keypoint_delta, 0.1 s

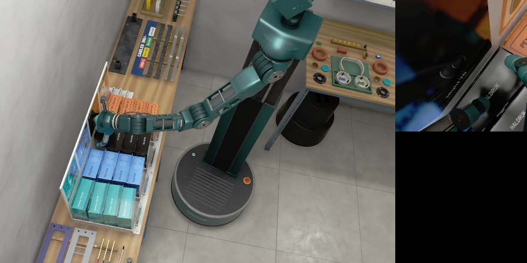R -210 1390 819, -49 82 28, 85 52 -2, 107, tips 0 35 135, 65 37 152, -65 38 152. Base. Camera 1594, 13 85 51, 99 -15 0

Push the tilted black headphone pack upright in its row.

R501506504504502499496498497t500500500i500500500m500500500 B500500500
